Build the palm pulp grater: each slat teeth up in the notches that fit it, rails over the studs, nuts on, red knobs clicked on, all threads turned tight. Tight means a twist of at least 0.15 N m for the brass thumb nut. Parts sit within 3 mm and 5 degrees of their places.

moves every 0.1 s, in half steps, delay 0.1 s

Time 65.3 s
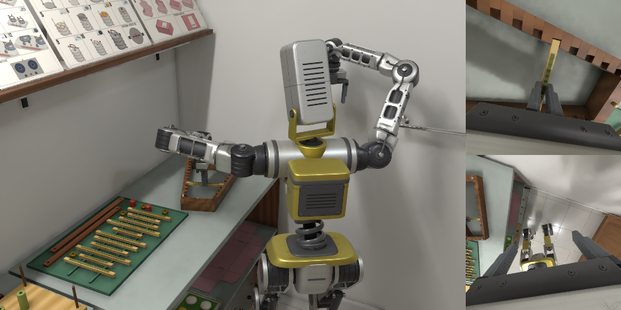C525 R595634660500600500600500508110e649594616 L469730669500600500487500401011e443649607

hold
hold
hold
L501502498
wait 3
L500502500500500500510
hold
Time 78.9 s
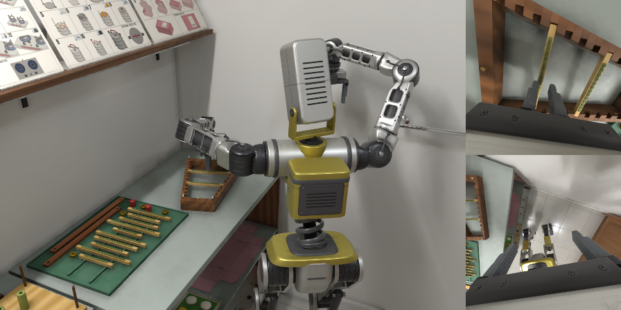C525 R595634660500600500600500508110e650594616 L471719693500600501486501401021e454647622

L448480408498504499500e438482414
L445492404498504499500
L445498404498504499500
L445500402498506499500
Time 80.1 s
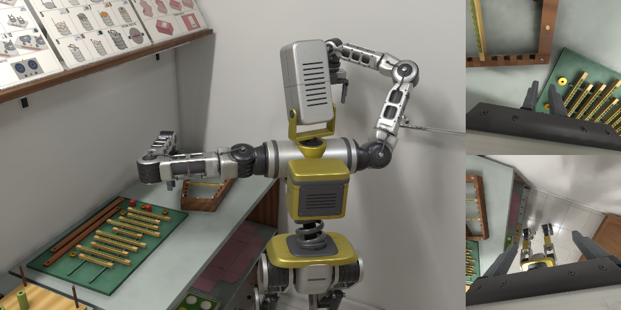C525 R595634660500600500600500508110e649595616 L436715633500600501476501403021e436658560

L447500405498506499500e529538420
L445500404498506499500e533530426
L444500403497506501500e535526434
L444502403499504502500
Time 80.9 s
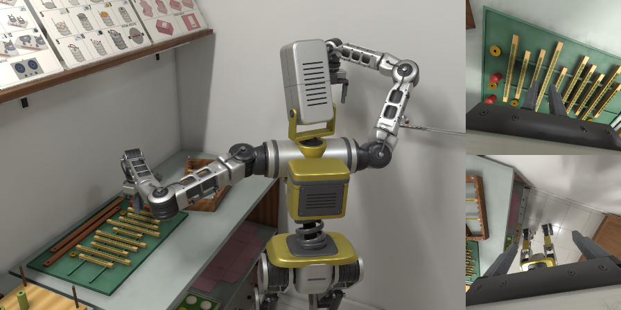C525 R595634660500600500600500508110e649594616 L412716590500600500467500405021e450668529

L445500404e525500470
L445500404499504502500e518496478
L445502404499506502500e511496486
L445504404
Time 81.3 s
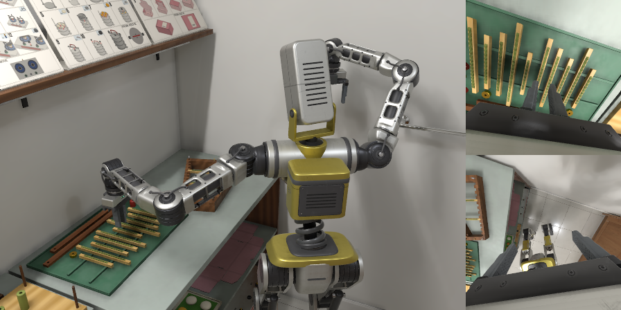C525 R595634660500600500600500508110e649594616 L399716567500600500463500407021e456669522

L448514408500504500500
L450526416500504500500
L463540438
L477548461499502502500
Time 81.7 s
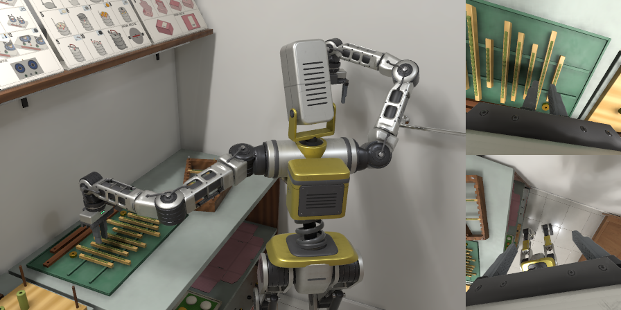C525 R595634660500600500600500508110e649594616 L389719549501600501461501408021e455667522

L488540481
L496526495
L499514502
hold
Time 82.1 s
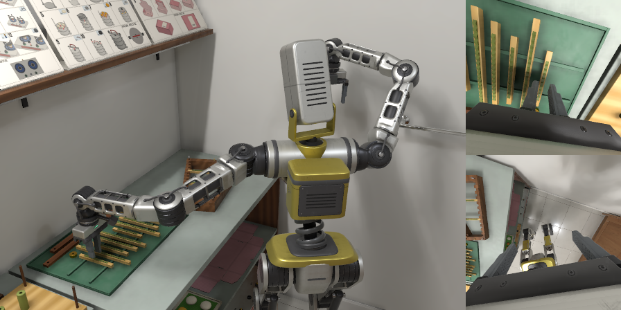C525 R595634660500600500600500508110e649594616 L386727543500600501460501408021e455670524

hold
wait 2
L496506502
L495516504
L497524505
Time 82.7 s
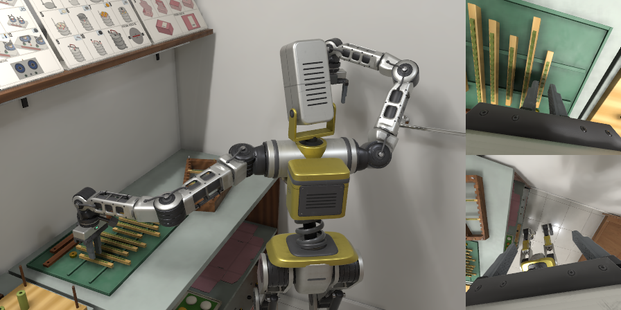C525 R595634660500600500600500508110e649594616 L385729544500600500460500408021e454670524

L499528502
L499524502
L499516502
L500508500
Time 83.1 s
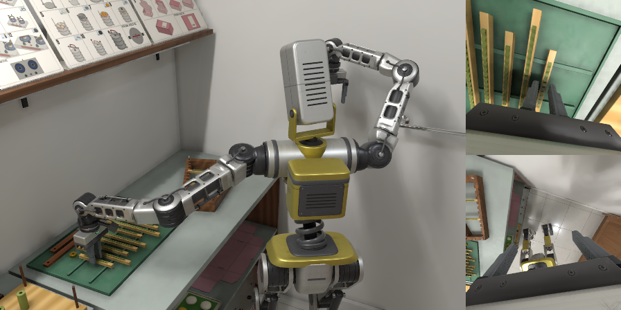C525 R595634660500600500600500508110e649594616 L385734544500600500460500408021e454672525

hold
hold
L500500500500500500479
hold
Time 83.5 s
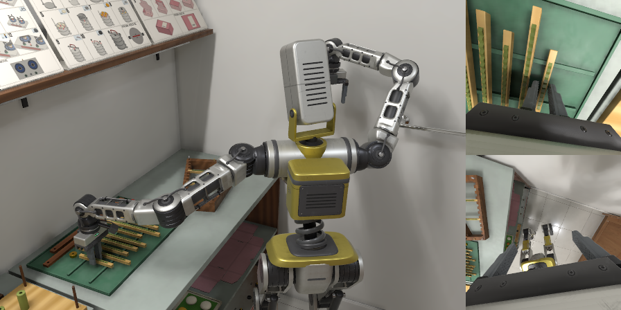C525 R595634660500600500600500508110e649594616 L385735544500600500460500408018e454672525

hold
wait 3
L500488500
L500474500
L503456502
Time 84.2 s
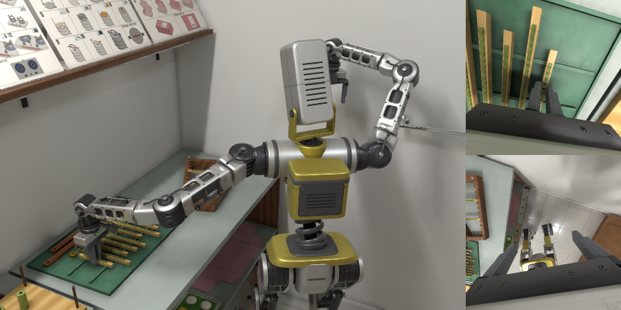C525 R595634660500600500600500508110e649594616 L385733544500600500460500408011e454671525

L508442510
L525436532498498499500
L543438553498496499500e515492483
L555456568500494500500
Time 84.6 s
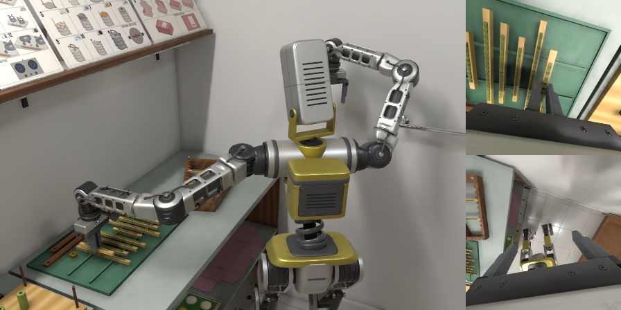C525 R595634660500600500600500508110e649594616 L389720549500600500461500408011e456667522

L563476577501494498500
L566492584501494498500
L567498587501494498500e501498498
L568500585501492498500e495486501
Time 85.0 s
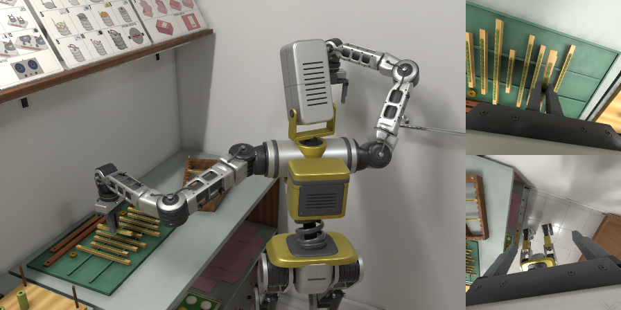C525 R595634660500600500600500508110e649594616 L402715566499600500465499406011e457668520

L568502585501492498500e487490511
L567502587501494498500e481500519
L567502587501494498500e477504526
L568500585501492498500e473504533
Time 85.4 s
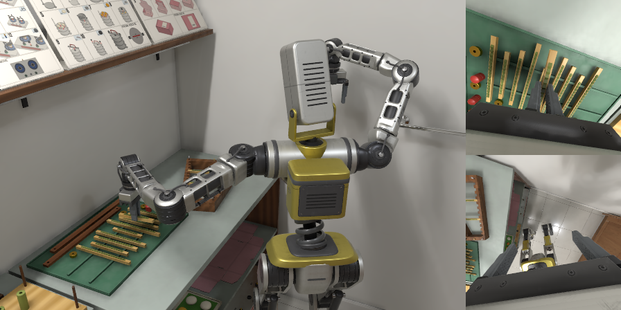C525 R595634660500600500600500508110e649594616 L415715582500600500470499405011e455667523

L566500584500492500500
L566500584500492500500
L568500585503492499500
L566500584503492499500
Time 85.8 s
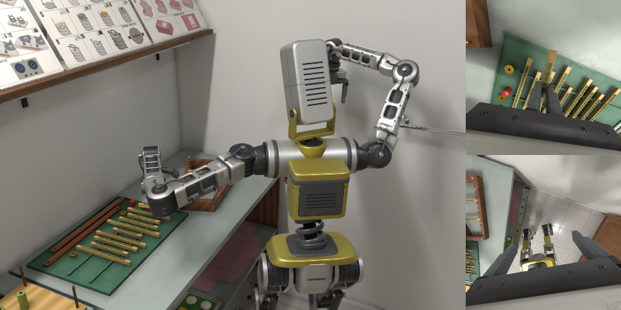C525 R595634660500600500600500508110e649594616 L432715603500600499476499403011e446665535

L566500584501494498500e461486572
L566500584501494498500e464484583
L567500582500494500500
L567500582500494500500
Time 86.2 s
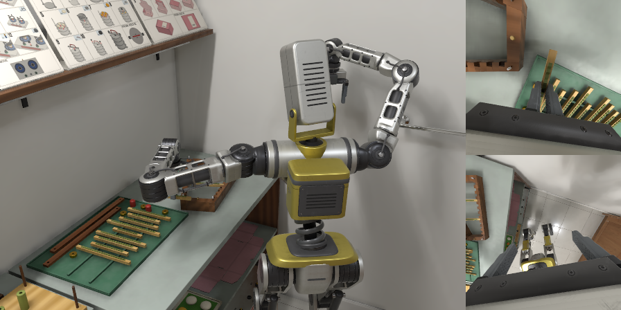C525 R595634660500600500600500508110e649594616 L445716620500600500481500402011e439662548

L566504584501494498500
L564510580501494498500
L558518574503494499500
L547530558
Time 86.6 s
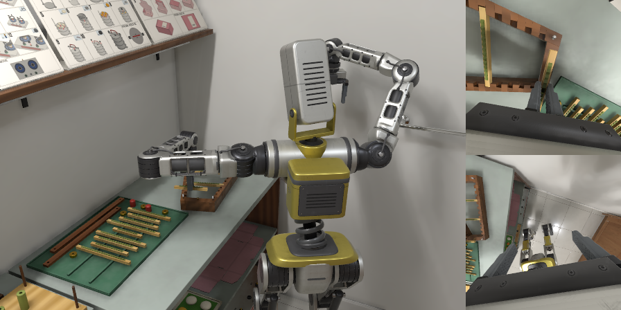C525 R595634660500600500600500508110e650594616 L461717640500600499486499401011e435652576

L532538540
L514534520500500500500
L503524507
hold
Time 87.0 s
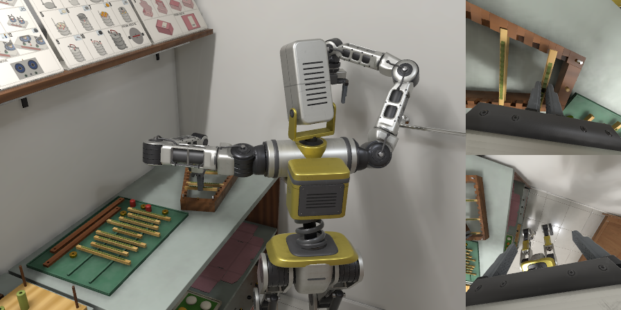C525 R595634660500600500600500508110e650594616 L467724647500600500487500401011e436651584

L500502500
hold
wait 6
Le498510496
hold
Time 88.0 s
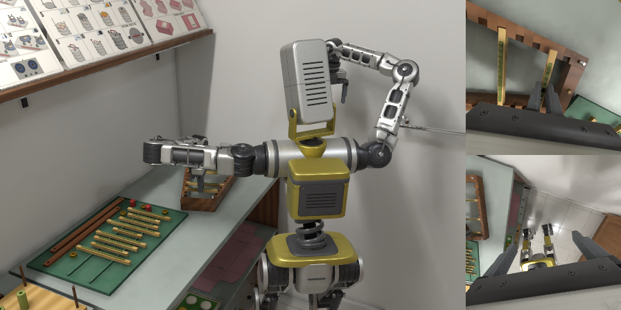C525 R595634660500600500600500508110e650594616 L467725647500600500486500401011e436651585

Re498500499 Le499516495
L500500500
hold
hold
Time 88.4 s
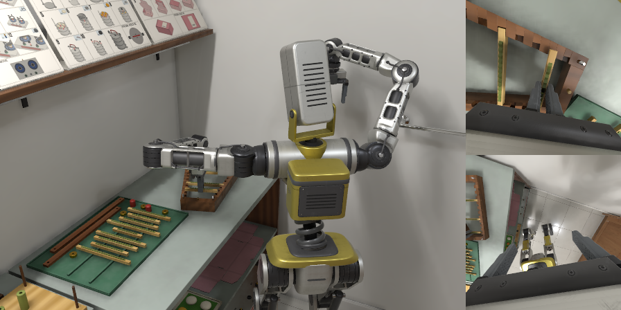C525 R595634660500600500600500508110e649595615 L467725647500600500486500401011e436654584

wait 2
L498502499
L497506498
L498510499
L500510500
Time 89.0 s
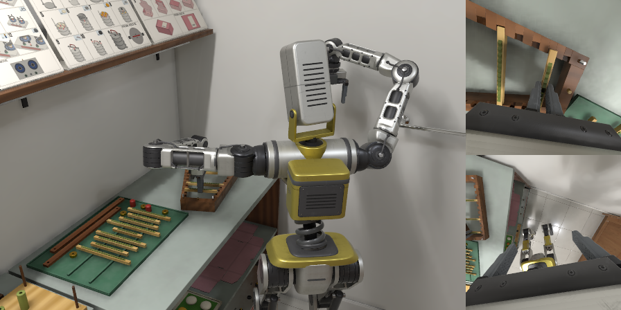C525 R595634660500600500600500508110e649595615 L466726647500600500487500401011e436654584

L500510500
L500510500
L500512500
L500514500
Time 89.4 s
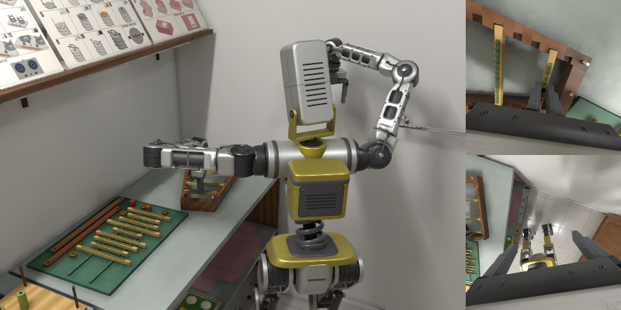C525 R595634660500600500600500508110e649595615 L466728647500600500486500401011e436655584

L500512500
L498508499
hold
hold
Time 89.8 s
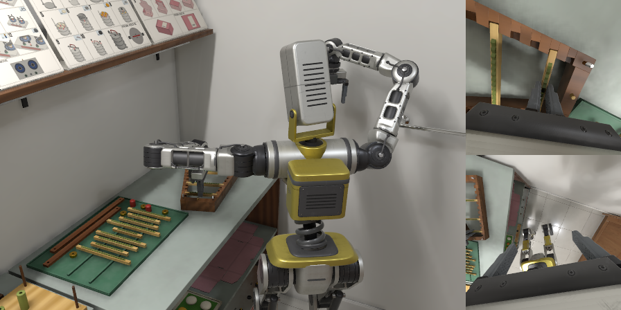C525 R595634660500600500600500508110e649595615 L466730647500600500486500401011e436655585

L500502500500500500510
hold
hold
hold
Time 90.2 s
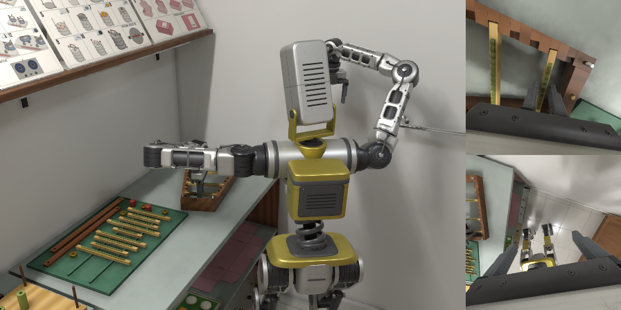C525 R595634660500600500600500508110e649595615 L466730647500600500486500401021e436655585

L500498500
L500488500
L500476500
L493458491
L484442481
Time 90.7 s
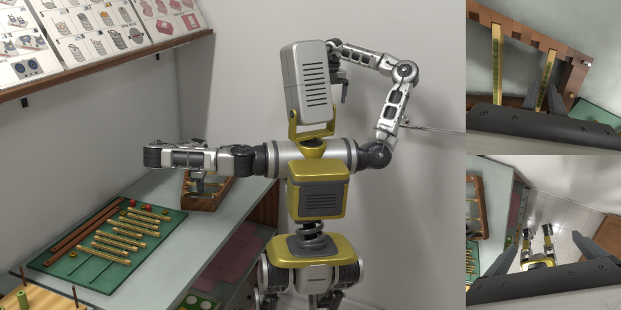C525 R595634660500600500600500508110e649595615 L466727647500600500486500401021e435654583

L464446455500502500500
L444458434500504500500
L432476419500506500500
L429490416498508499500
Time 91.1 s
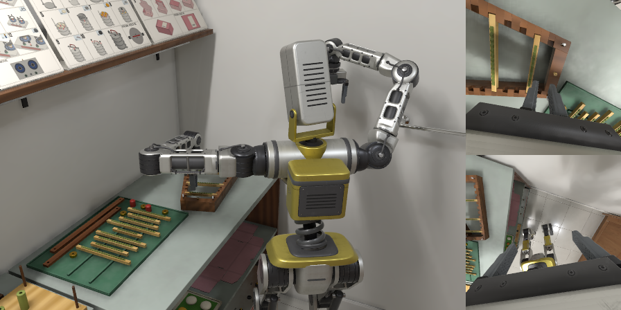C525 R595634660500600500600500508110e649595615 L457716636500600501484501401021e435655564

L429498416497508501500
L429500416499508502500
L428500417500508500500
L428500417500508500500
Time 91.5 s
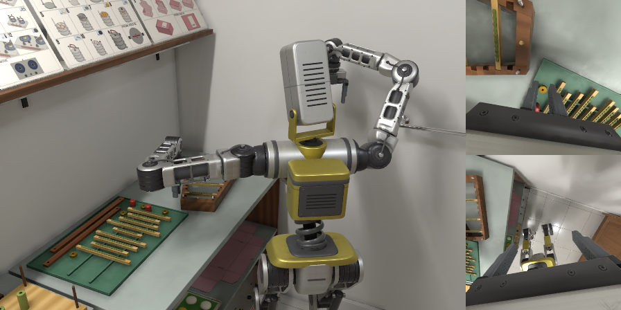C525 R595634660500600500600500508110e649595615 L443715619500600500479500402021e439656547

L429502416499510502500
L429502416497510501500e535508442
L428500417498508499500
L428500417500508500500
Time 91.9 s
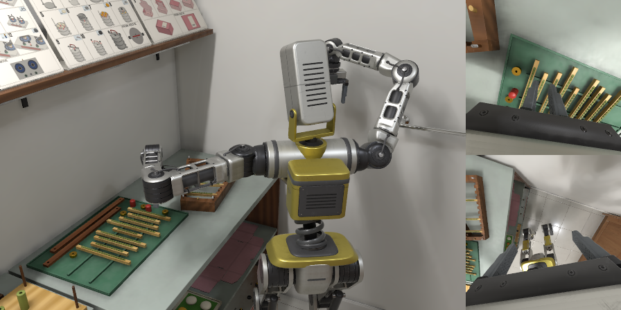C525 R595633660500600500600500508110e650594615 L425715599501600500472500404021e449657529

L429500416499510502500
L431500417499510502500
L429502416499508502500e516502481
L428504417499506502500e514506485
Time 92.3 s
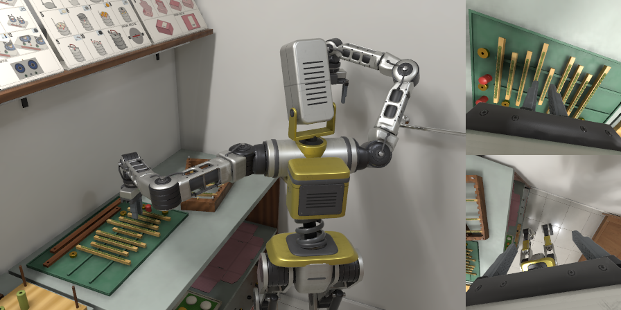C525 R595634660500600500600500508110e650594615 L412715582500600500466501406021e453656523

L432512419500506500500e506508494
L438524425500506500500
L452540443499504502500
L468548464499504502500
